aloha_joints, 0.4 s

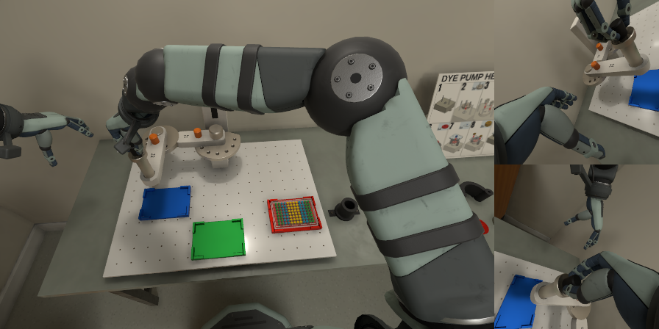R joints 126 -11 66 73 34 -20 -45, 488 208 265, 0 3 -100, 52 85 2, 13, tips 13 27 105, 17 53 106, 3 52 105, -10 45 102. L joints 126 68 67 91 62 -16 -92, 527 365 243, 1 1 -100, -86 51 -1, 81, tips 12 10 103, 18 -89 104, 3 -90 105, -11 -90 102. Torso joints 755. Base. Head -6 53. Camera 129 -4 652, 60 -7 -80, -11 -99 0
[2.199, 1.192, 1.172, 1.594, 1.086, -0.284, -1.603, 1.00, 0.012, 0.010, 0.103, 0.018, -0.089, 0.104, 0.003, -0.090, 0.105, -0.011, -0.090, 0.102, 2.192, -0.194, 1.157, 1.267, 0.585, -0.349, -0.777, 0.16, 0.013, 0.027, 0.105, 0.017, 0.053, 0.106, 0.003, 0.052, 0.105, -0.010, 0.045, 0.102, 0.755, 0.000, 0.000, 0.000, -0.105, 0.924]

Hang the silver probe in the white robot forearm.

[2.200, 1.193, 1.172, 1.595, 1.087, -0.284, -1.603, 1.00, 0.013, 0.011, 0.103, 0.018, -0.089, 0.105, 0.003, -0.090, 0.105, -0.011, -0.090, 0.102, 2.093, -0.207, 1.096, 1.312, 0.524, -0.230, -0.784, 0.00, 0.016, 0.051, 0.095, 0.016, 0.035, 0.099, 0.004, 0.045, 0.102, -0.010, 0.045, 0.102, 0.756, 0.000, 0.000, 0.000, -0.106, 0.924]
